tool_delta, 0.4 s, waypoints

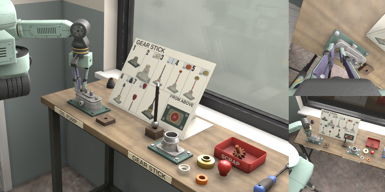R -233 624 1502, 0 100 0, 98 0 -20, 14. Base. Camera 700, 2 40 92, 100 -5 0

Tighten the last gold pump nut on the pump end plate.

R500500501500500400500
